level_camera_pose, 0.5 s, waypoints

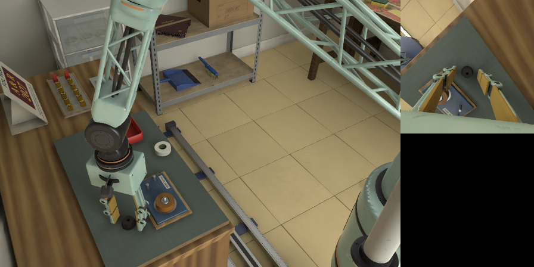R -204 874 624, 0 100 0, -95 0 30, 71. Camera 921, 0 67 75, 100 0 0
R449719406500600500405500530071

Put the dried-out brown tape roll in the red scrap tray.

R452705408500600500406500533071
